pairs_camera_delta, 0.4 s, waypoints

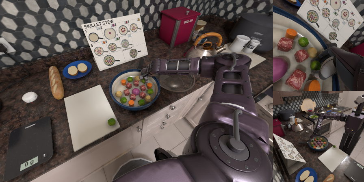R 52 -71 704, 0 62 79, -34 -74 58, 26, tips 13 20 104, 20 58 105, 6 58 105, -9 35 47, -18 35 43. Base. Camera 541, 0 -62 -79

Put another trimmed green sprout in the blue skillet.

position x=+0 y=+0 z=+0 grip=+6 thumb thumb_x=+0 thumb_y=-4 thumb_z=+0 index index_x=+0 index_y=+4 index_z=+0 middle middle_x=+0 middle_y=+4 middle_z=+0 ring ring_x=+0 ring_y=+0 ring_z=+0 little little_x=+0 little_y=+0 little_z=+0
